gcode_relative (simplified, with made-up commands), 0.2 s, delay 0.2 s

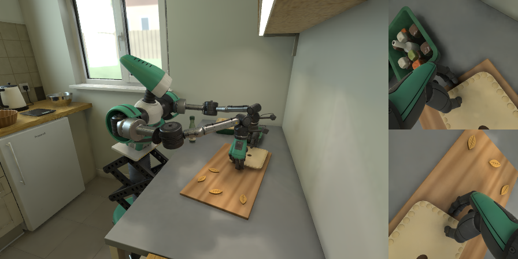R 652 -50 35, 5 47 -88, -8 -88 -47, 31, tips 15 23 124, 24 69 125, 6 70 125, -10 40 66, -21 39 60. L 673 159 35, -4 -47 -88, -8 -88 47, 31, tips 14 -23 124, 23 -69 125, 6 -70 125, -10 -40 66, -21 -39 60. Base. Camera 766 -916 540, -37 86 -36, 92 39 0

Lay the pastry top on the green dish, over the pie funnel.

T1 G91 G1 X0.0 Y0.0 Z0.0 A0.0 B0.0 C0.0 S32.9
T2 G91 G1 X0.0 Y0.0 Z0.0 A0.0 B0.0 C0.0 S33.4
T2 M100 (index) 1.0 -1.1 -0.1
